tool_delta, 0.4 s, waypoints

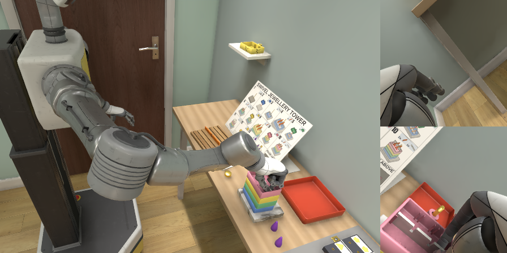R 295 615 542, 18 98 -9, 95 -15 29, 0, tips 17 42 133, 18 61 135, 7 49 68, -11 46 60. L -349 882 1205, 11 99 9, -95 13 -28, 104, tips 9 10 133, 25 -112 135, 7 -113 135, -11 -113 131. Base. Camera 1550, 4 58 81, 100 -6 0

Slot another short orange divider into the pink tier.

R500501497500500500502t500496500i499503499m500499505r500499505 L500500500 B500500500
